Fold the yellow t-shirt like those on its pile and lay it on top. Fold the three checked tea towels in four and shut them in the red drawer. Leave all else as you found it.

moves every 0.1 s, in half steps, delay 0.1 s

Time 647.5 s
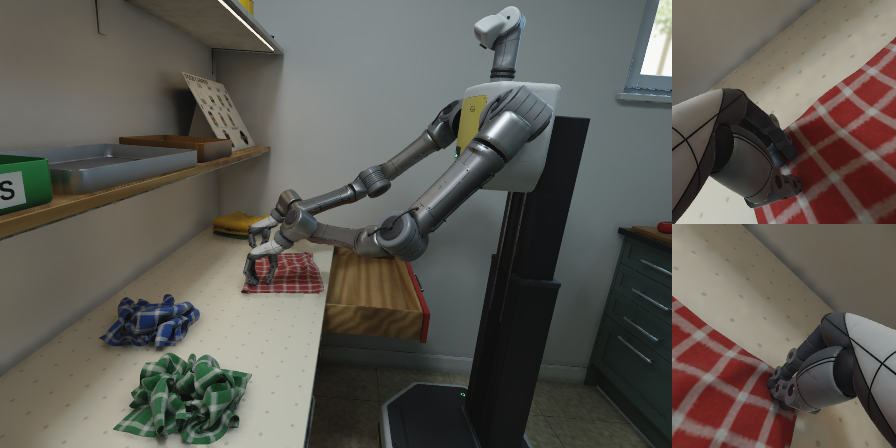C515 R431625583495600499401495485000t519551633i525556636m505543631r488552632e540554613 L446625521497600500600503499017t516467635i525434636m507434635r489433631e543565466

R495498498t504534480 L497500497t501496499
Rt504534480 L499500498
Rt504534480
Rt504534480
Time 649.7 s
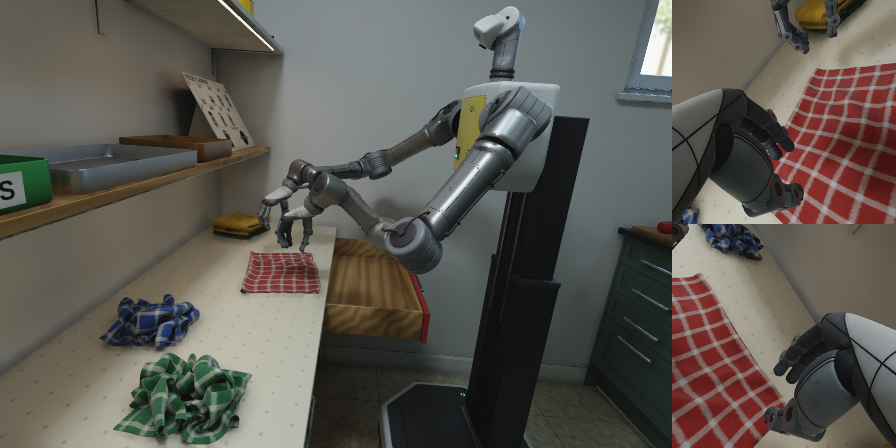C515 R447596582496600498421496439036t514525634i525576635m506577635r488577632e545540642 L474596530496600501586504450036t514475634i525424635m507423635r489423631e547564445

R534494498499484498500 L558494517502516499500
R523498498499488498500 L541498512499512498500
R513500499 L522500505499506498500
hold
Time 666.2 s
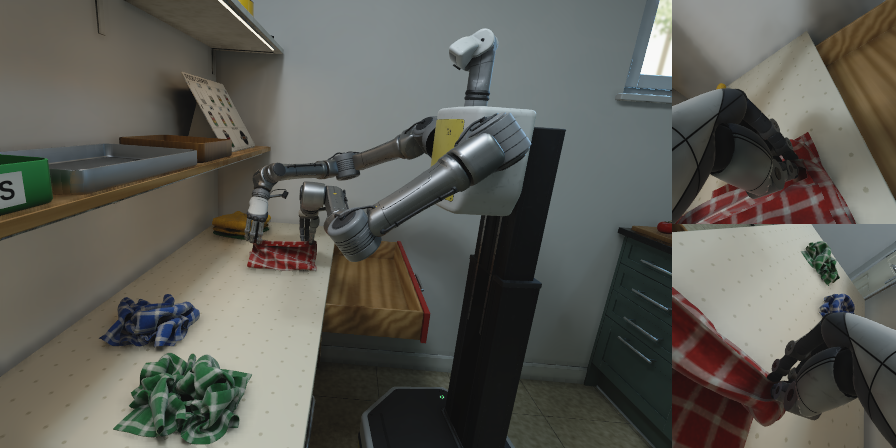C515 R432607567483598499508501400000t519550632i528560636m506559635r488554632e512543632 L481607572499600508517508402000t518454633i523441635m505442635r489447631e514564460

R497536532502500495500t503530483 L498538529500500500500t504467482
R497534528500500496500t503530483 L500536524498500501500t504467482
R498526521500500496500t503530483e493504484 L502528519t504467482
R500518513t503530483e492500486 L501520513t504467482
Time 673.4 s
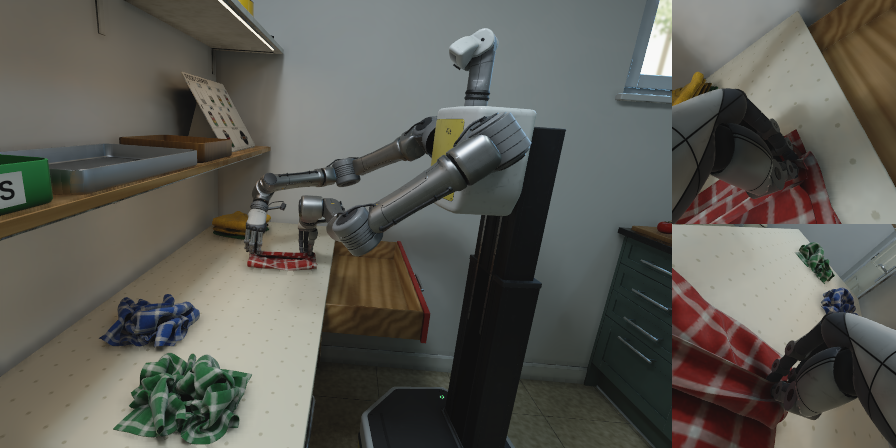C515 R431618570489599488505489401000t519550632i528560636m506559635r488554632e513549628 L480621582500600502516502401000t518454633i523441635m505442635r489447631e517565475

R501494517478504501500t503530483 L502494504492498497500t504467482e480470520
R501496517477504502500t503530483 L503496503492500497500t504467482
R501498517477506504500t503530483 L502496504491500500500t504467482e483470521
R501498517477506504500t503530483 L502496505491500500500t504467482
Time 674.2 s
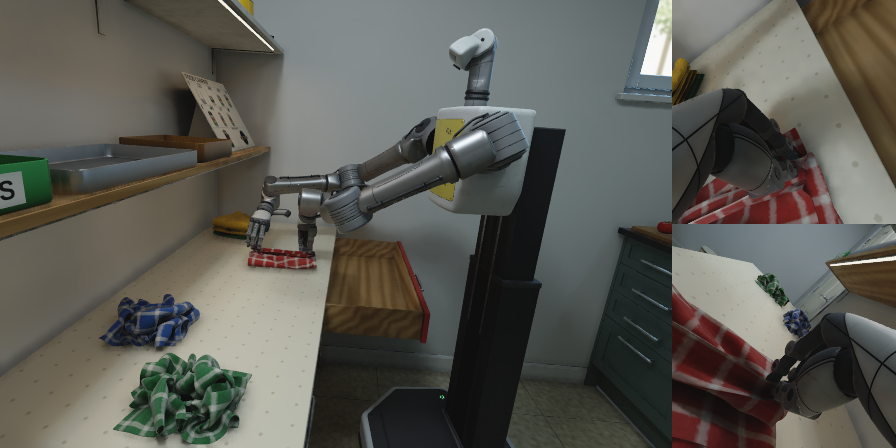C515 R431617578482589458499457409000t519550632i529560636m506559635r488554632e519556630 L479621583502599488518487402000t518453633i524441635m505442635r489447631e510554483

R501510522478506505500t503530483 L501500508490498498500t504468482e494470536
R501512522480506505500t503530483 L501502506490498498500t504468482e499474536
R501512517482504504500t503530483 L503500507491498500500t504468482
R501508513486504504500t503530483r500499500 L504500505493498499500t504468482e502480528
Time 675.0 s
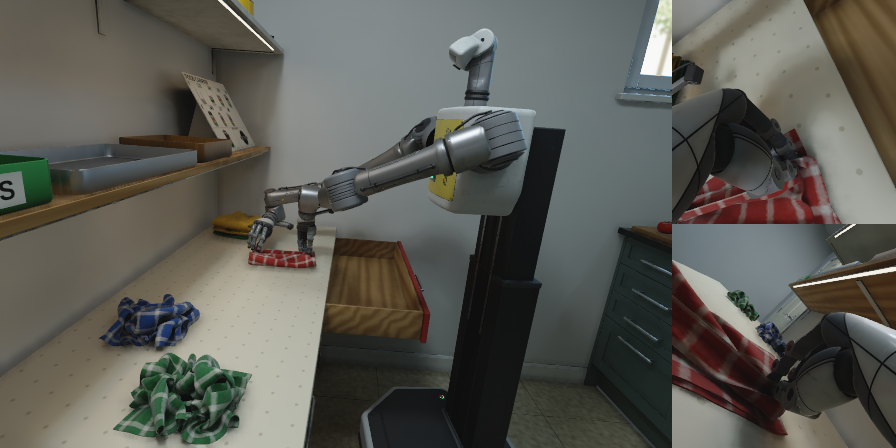C515 R429621585476576439498437422000t519551632i529560636m506559635r488553632e514558621 L479622586505597476520476405000t518453633i525441635m505441635r489446632e508543493

Rt503530483 Lt504468482
Rt503530483 Lt504468482
R504492494t503530483 L505496498t504468482
R506484489t503530483 L506490493t504468482e494490496
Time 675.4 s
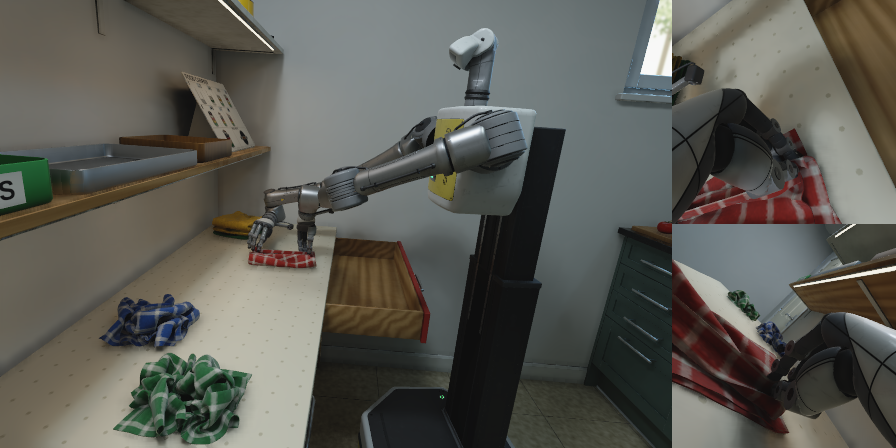C515 R429621585476576440498437422000t519551632i529560636m506559635r488553632e513558620 L479622586505597476520476405000t518453633i525441635m505441635r489446632e508543493

R508476483t503530483 L506480489t504468482e486478489
R507470477t503530483 L507472486502500499500t504468482e479466483
R508466470t503530483 L509468481t504468482e477458478
R508464465t503530483 L506466475503502501500t504468482e475458474
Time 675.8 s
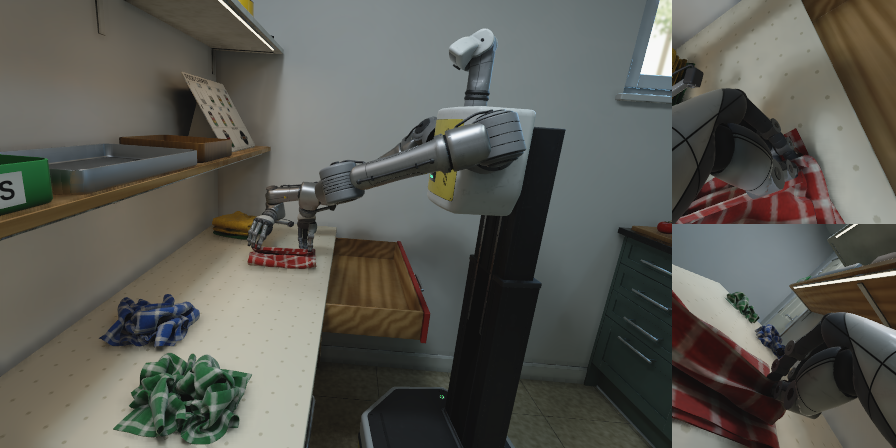C515 R430617581476576440498438422000t519551632i529560636m506559635r488553632e519560625 L480618584505597477520477405000t518453633i525441635m505441635r489446632e505539490

R508462464t503530483 L506464475t504468482e481470473
R509464463t503530483 L508466474502500499500t504468482e486480469
R509464463t504530483 L507466473504500498500t504468482
R509466463498498501500t503530483e499492507 L506468471t504468482
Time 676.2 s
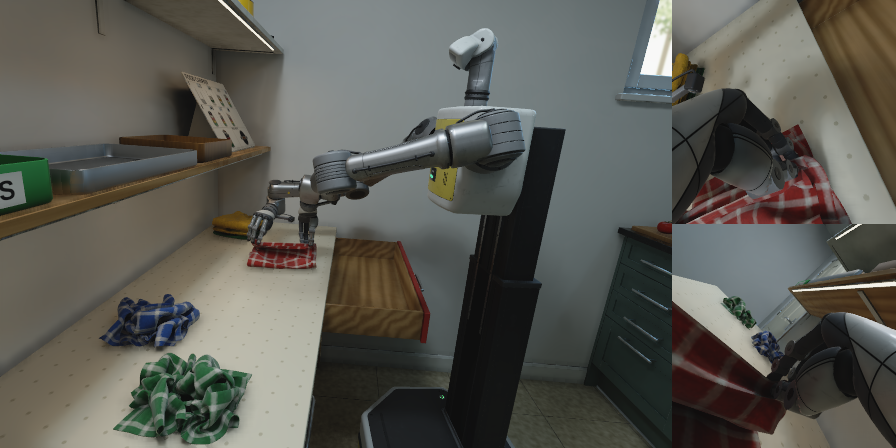C515 R432610573476576440498438422000t519551632i529560636m506559635r488553632e523561630 L480611579504598479519479404000t518453633i525441635m505441635r489447631e500532483

R507468462t504530483 L506468471502502499500t504468482
R506470460500498500500t504530483 L507470468502502499500t504468482
R508470459500498500500t504530483 L507470468t504468482
R508470459500498500500t504530483 L507470466502500499500t504468482
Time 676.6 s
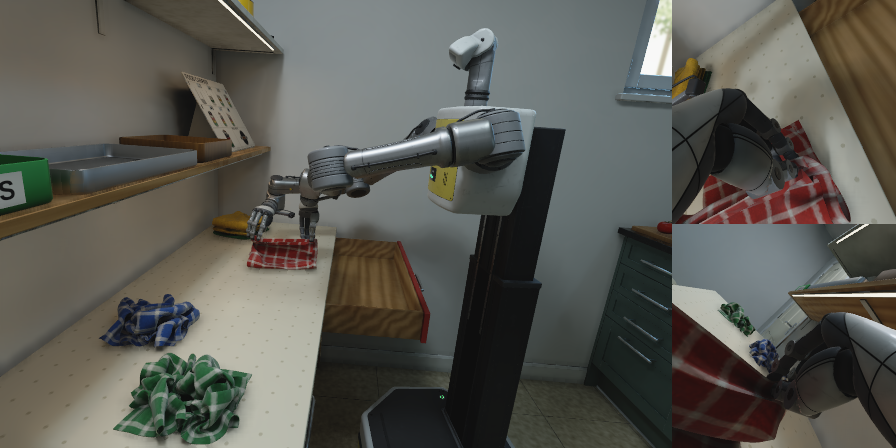C515 R433604565477576440499438422000t519551632i529560636m506559635r488553632e524559633 L481604573504598481518480404000t518453633i525441635m505441635r489447631e497528474

R506474460500498500500t504530483 L507472466503502501500t504468482
R505476463500498500500t504530483 L507478466t504468482
R506480469t504530483 L505482472502500499500t504468482
R503486479500498500500t504530483 L506486480t504468482
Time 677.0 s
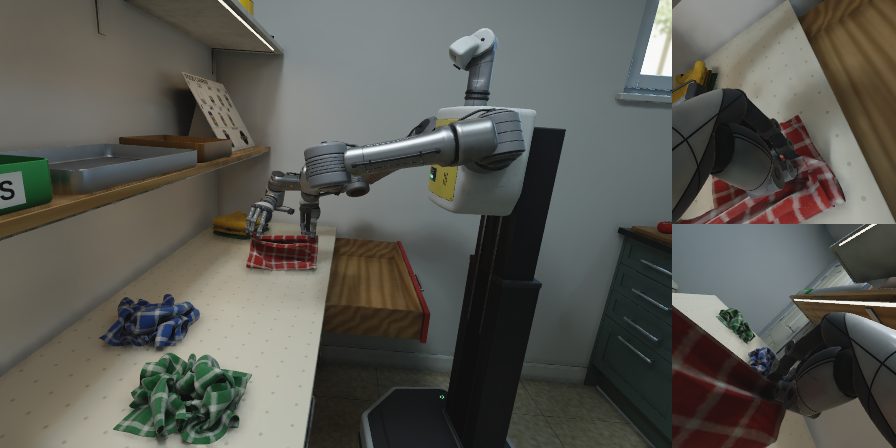C515 R434599557478577440499438421000t519551632i529560636m506559635r488553632e524559633 L482599566503598482517482403000t518453633i525441635m505441635r489447631e496526465

R502490486t504530483 L505490487t504468482e501508488
R503494492t504530483 Lt504468482
Rt504530483 Lt504468482
Rt504530483 Lt504468482
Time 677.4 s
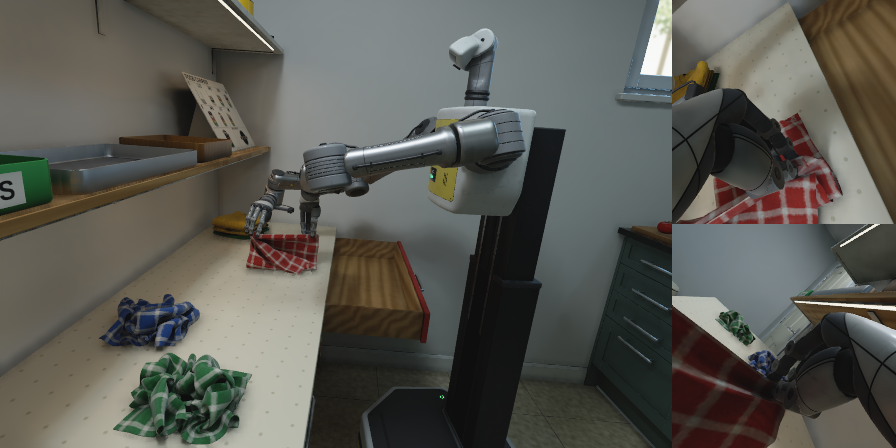C515 R434597555479577440500438421000t519551632i529560636m506559635r488553632e523558632 L482597564503598483517483403000t518453633i525441635m505441635r489447631e496526462

Rt504530483 Lt504468482
R501500502498500501500t504530483 L503500501t504468482
R500502509496498502500t504530483 L500502509t504468482
R499506518495498502500t504530483 L498506519498500501500t504468482
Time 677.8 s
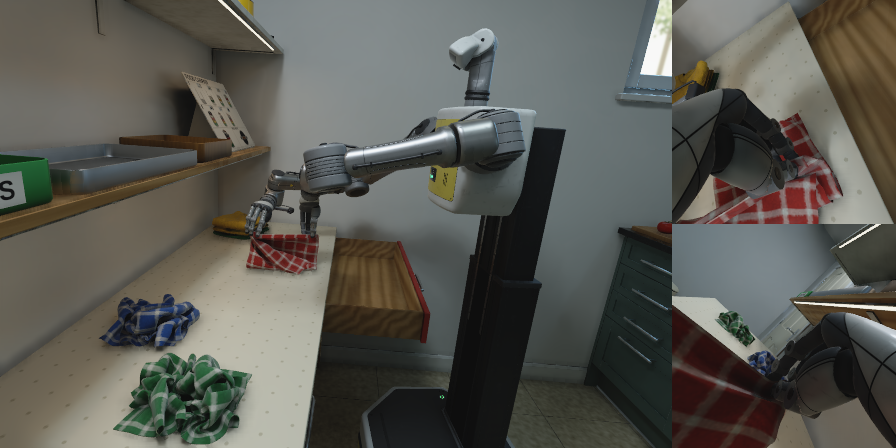C515 R434598556479576439500437422000t519551632i529560636m506559635r488553632e523559632 L482598564503598483517482403000t518453633i525441635m505441635r489447631e496526462

R498512525490496502500t504530483 L497510528t504468482
R496516530488496503500t504530483 L497516532496498500500t504468482
R494520531490496502500t504530483 L495520533496498500500t504468482
R495522528489496501500t504530483 L495522533496498502500t504468482
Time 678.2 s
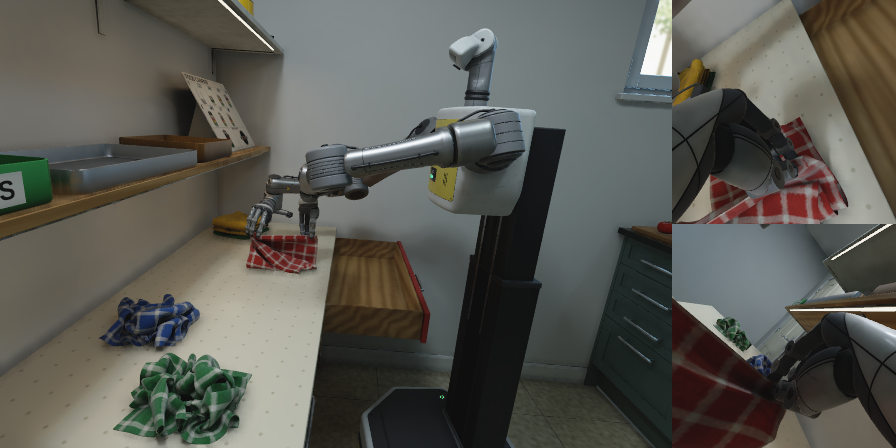C515 R433600561479572434503433426000t519551632i529560636m506559635r488553632e523561629 L481600570504598481517480404000t518453633i525441635m505441635r489447631e496527469

R496524526487496501500t504530483 L496524530496498502500t504468482
R498526521488496503500t504530483 L497526528t504468482
R499526516490498502500t504530483 L499528522498498501500t504468482
R501520511494498501500t504530483 L500524515497498499500t504468482
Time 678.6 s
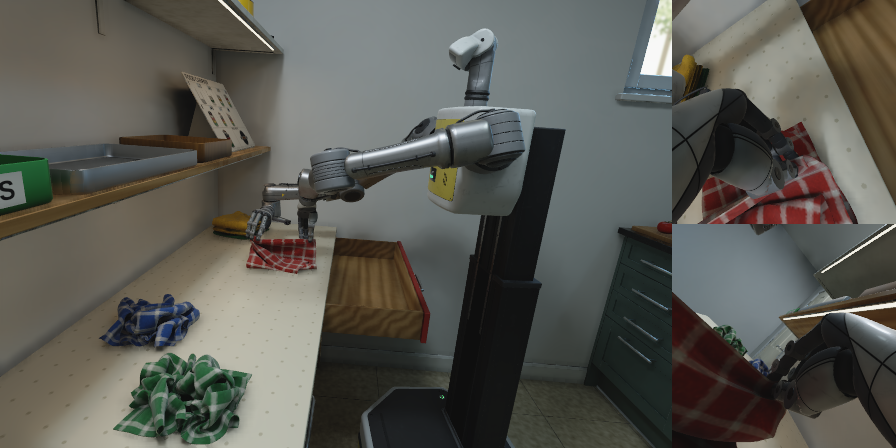C515 R432606567480564426507426434000t519551632i529560636m506559636r488553632e518562623 L480607577504597478519477404000t518453633i525441635m505441635r489447631e499530479

R502516505496498500500t504530483 L501518511t504468482
R503508501t504530483 L502510505t504468482
R504502498500500500500t504530483 L503504503t504468482
R504496498500500500500t504530483 Lt504468482
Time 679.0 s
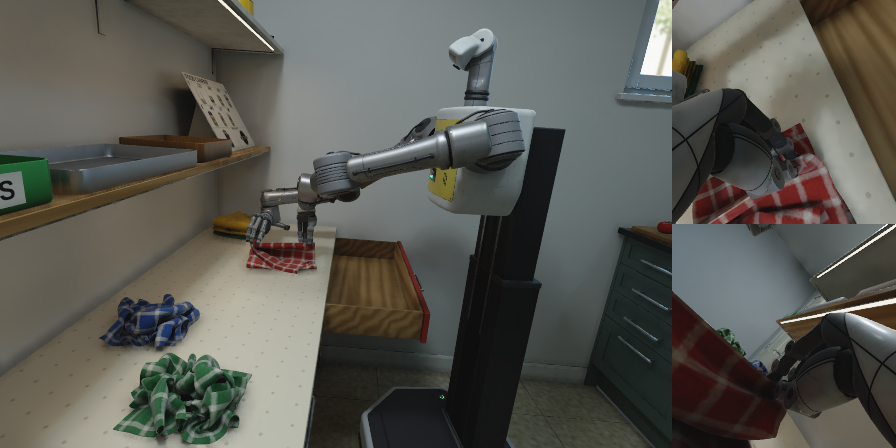C515 R431610569481562424507423436000t519551632i529560636m506559636r488553632e514560617 L479611579505597476519476405000t518453633i525441635m505441635r489447631e501532484

Rt504530483 L504498498t504468482
Rt504530483 Lt504468482
Rt504530483 Lt504468482
Rt504530483 L503500497t504468482
Rt504530483 L502502495498498501500t504468482
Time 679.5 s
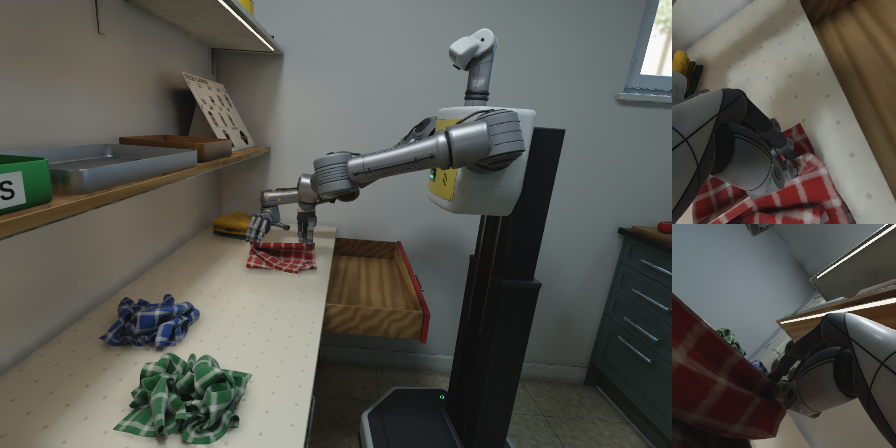C515 R431610569481561424507423436000t519551632i529560636m506559636r488553632e513560617 L479611580505597477519476405000t518453633i525441635m505441635r489447631e501533484

Rt504530483 L503502492t504468482
Rt504530483 L505504491t504468482
Rt504530483 L503506492t504468482
Rt504530483 L503504492t504468482
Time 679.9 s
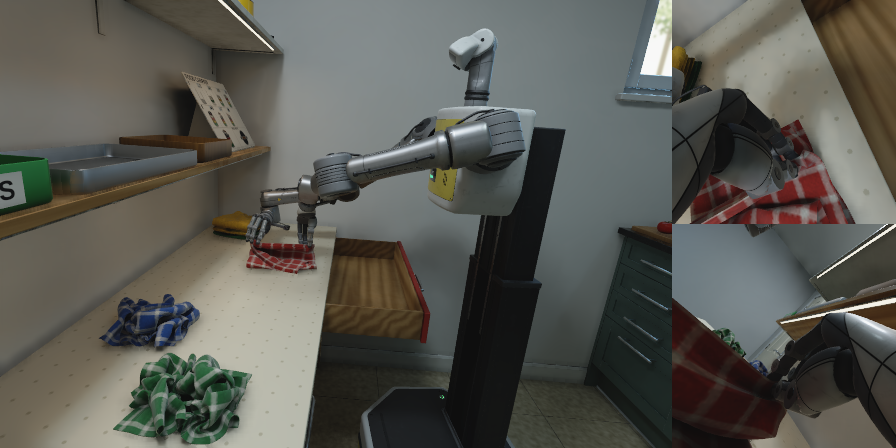C515 R431610569481562424507423436000t519551632i529560636m506559636r488553632e513560617 L479612578505597476520475405000t518453633i525441635m505441635r489447631e501533483

Rt504530483 L503502492t504468482
Rt504530483 L502502495t504468482
Rt504530483 L503500497t504468482
Rt504530483 Lt504468482
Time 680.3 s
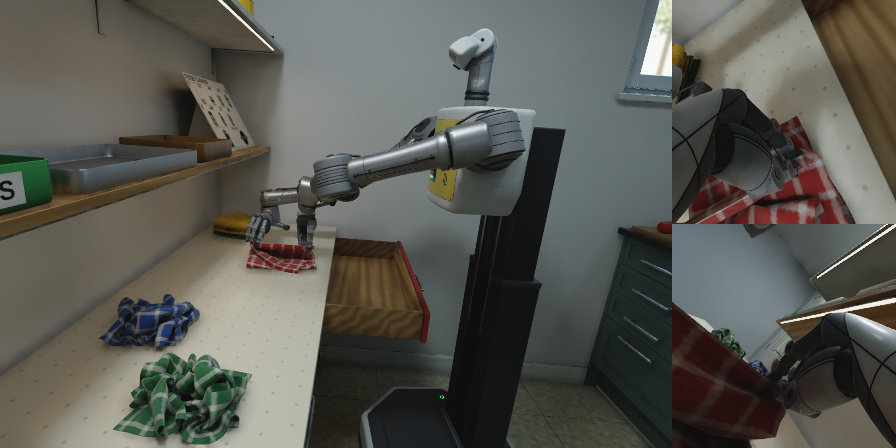C515 R431610569481562424507423436000t519551632i529560636m506559636r488553632e513560617 L479613577505597476520475405000t518453633i525441635m505441635r489447631e501534483

Rt504530483 Lt504468482
Rt504530483 Lt504468482
Rt504530483 Lt504468482
Rt504530483 Lt504468482
Rt504530483 Lt504468482
Rt504530483 L503498497t504468482
Rt504530483 Lt504468482
Rt504530483 Lt504468482
Rt504530483 Lt504468482
Rt504530483 Lt504468482
Rt504530483 Lt503472485i497519491m500509495r500498500
Rt504530483 Lt500491495i499504497m501498498r500490501
Rt504530483 Lt497515501i500487500m501486500r500478502
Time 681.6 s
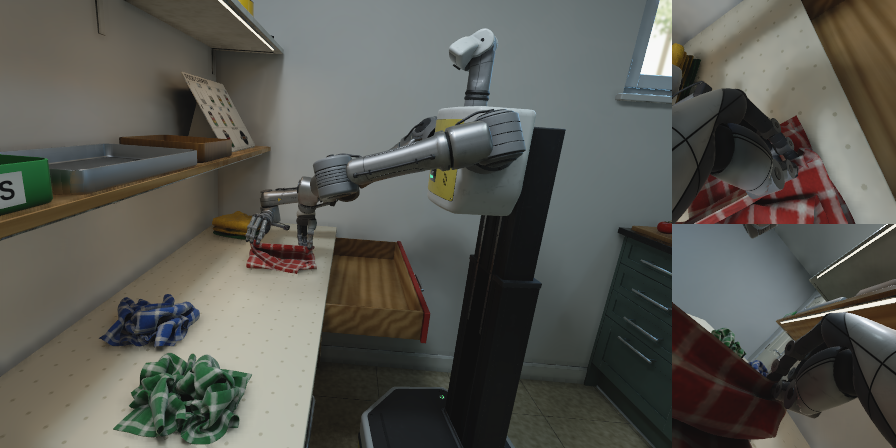C515 R431610569481562424507423436000t519551632i529560636m506559636r488553632e513560616 L479613577505597476520475405000t518453633i527442635m505441635r489447631e501534482

Rt504530483 Lt496523502i496482501m501486500r500483500
Rt504530483 Lt495526503i498480501m500484501r500491499
Rt504530483 Lt498513501i498490500m500492500r500493499
Rt504530483 Li499497500m500497500
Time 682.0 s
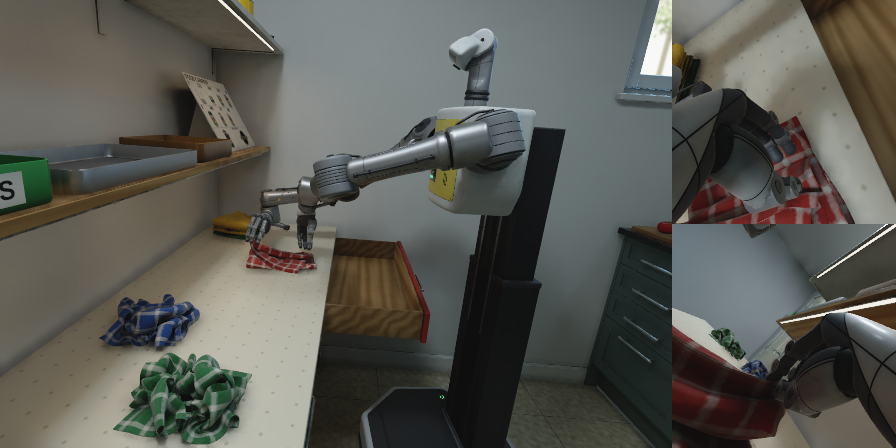C515 R431610569481561424507423436000t519551632i529560636m506559636r488553632e513560616 L479613577505597476520475405032t515473634i525425636m507425635r489427632e501534482

Rt504530483 Lt500499500i500501500
Rt504530483 Lt500499500
Rt504530483
Rt504530483
Rt504530483
Rt504530483
Rt504530483
Rt504530483
Rt504530483
Rt504530483
Rt504530483
Rt504530483
Rt504530483
Rt504530483
Rt504530483
Rt504530483
Rt504530483
Rt504530483
R505496496502500499500t504530483 L503498497503500501500t501496500i500504500m500503500r500504500
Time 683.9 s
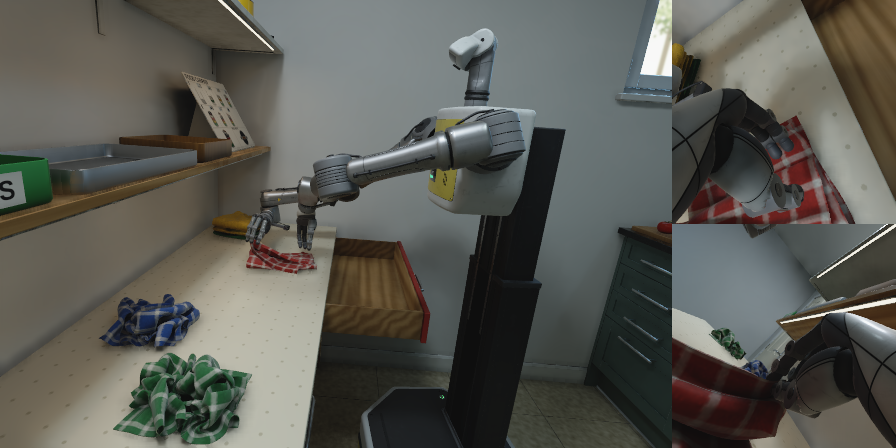C515 R431610569481561424507423436000t519551632i529560636m506559636r488553632e513560616 L479613577505597476520475405038t514476634i525422636m507422635r489422632e501534482

R505498496508502499500t504530483e498492510 L503498492t501495500i500505500m500505500r500506500
R505500496514502498500t504530483 L502498486505500502500t501495500i500505500m500505500r500506500
R506500495520502495500t504530483 L502498481508502503500t501496500i500506500m500505500r500506500
R506504493524502494500t504530483 L501500478510502502500t501496500i500505500m500505500r500506500
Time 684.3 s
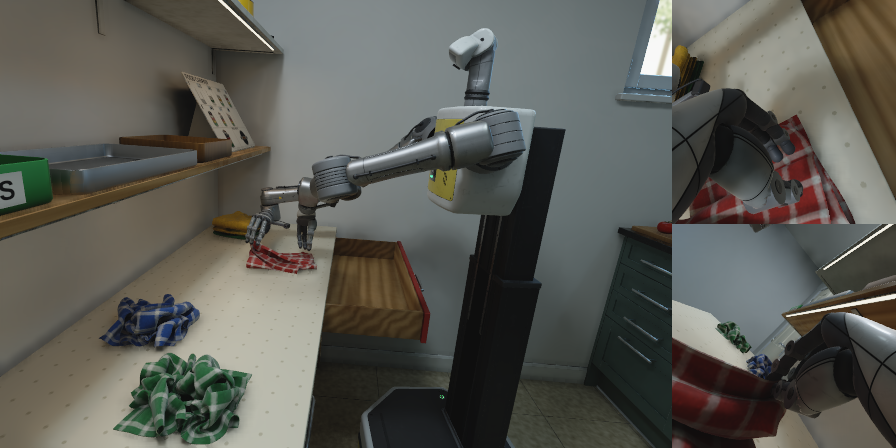C515 R431611569481567429505428431000t519551632i529560636m506559636r488553632e515560620 L479613576504598479520479404028t515471634i525427636m506427635r489428632e500535480

R506504493525502493500t504530483 L503500477512502501500t501496500i500506500m500505500r500506500
R504506494526502495500t504530483 L503500479512502501500t501496500i500506500m500505500r500506500
R503506497528502494500t504530483 L502500479512504501500t501496500i500506500m500505500r500506500
R504506494528502494500t504530483 L502500479512504501500t501496500i500506500m500505500e497504470
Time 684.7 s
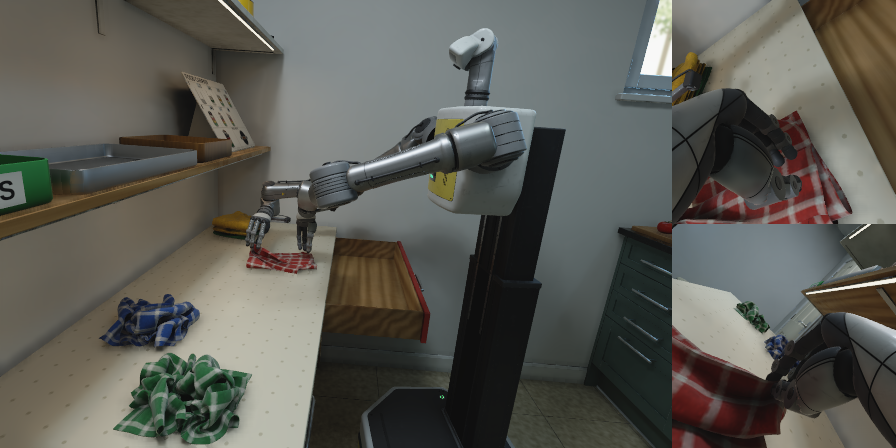C515 R432613568484581443501443418000t519551632i529560636m506559636r488553632e518558625 L479613572502599487518487403016t516467634i525435636m506433635r489436632e500537471

R501504493526500495500t504530483 L502502479510502502500t501496500m500505500e500506471
R501506493527498497500t504530483 L501502482509502500500t501496500m500504500
R502506495529498496500t504530483 L501504482509502500500m500501500
R503506492529498496500t504530483 L501506482510502502500t500495498i500503498m500501499
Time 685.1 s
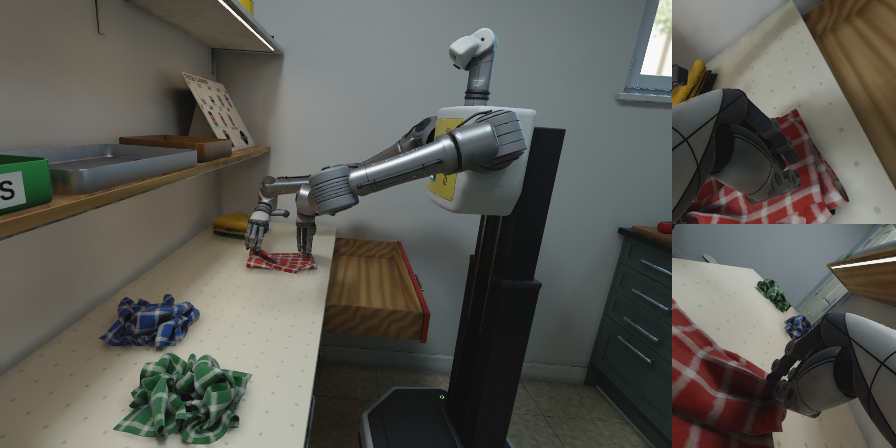C515 R432616568488591461500461408000t519551632i529560636m506559636r488553632e516554628 L479614568501600494516494402006t517462634i525440636m506439635r489439632e500539464

R503508492529498496500t503530483 L503508483510502502500t500499500i500500499m500501500
R501506493527498497500t503530483 L501508484509502500500t500499500i500501500
R502506495525500497500t503530483 L502508486507502501500t500495499i499502500m500502500
R502504495519500498500t503530483 L502506490505502502500t501488496i499507498m500503498
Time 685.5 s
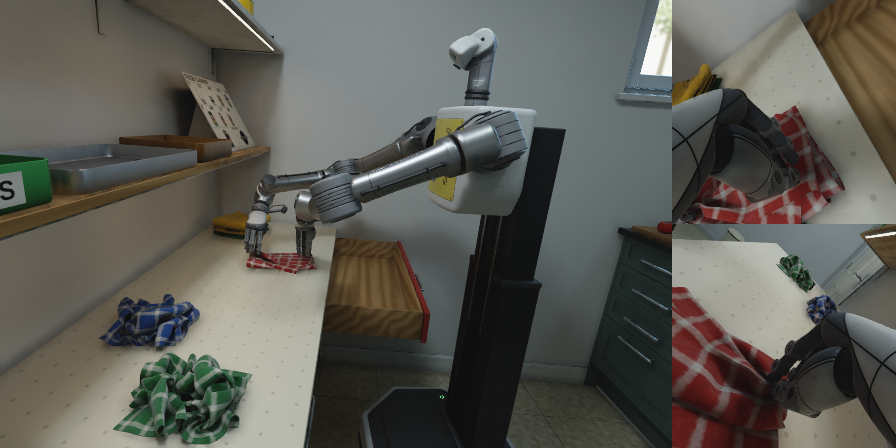C515 R432618568492598480500480402000t519551632i529560636m506559636r488553632e513550628 L479616565500600501515501401003t517459634i525441635m506440635r489439632e501543458

R503504497514498498500t503530483 L503504492504502500500t500501501i500498501m500499500
R503500497t503530483 Li501497501
R503498497504500500500t503530483 Lm500498501
Rt503530483 L501498497
